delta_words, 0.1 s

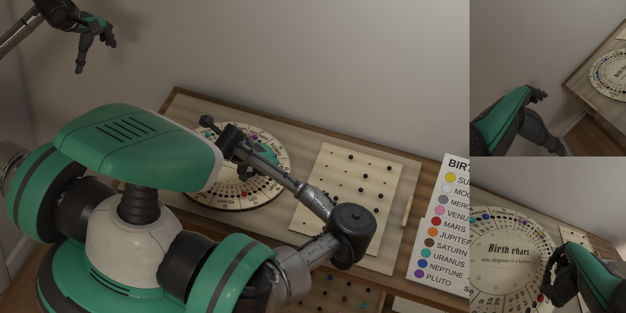R 116 1367 1254, -1 100 1, 76 0 65, 0, tips 18 34 106, 19 55 108, 7 43 66, -10 41 60, -21 40 54. L -262 1127 1394, -1 100 0, -53 0 -85, 96, tips 15 12 123, 21 -106 124, 4 -106 125, -13 -107 122, -28 -104 102. Base. Camera 1414, 4 72 69, 100 -5 0

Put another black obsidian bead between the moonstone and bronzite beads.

R left 54 near 2 cw 1 open 1t500503498i500497498m500500501r500500500l500499500 L right 0 B500500500
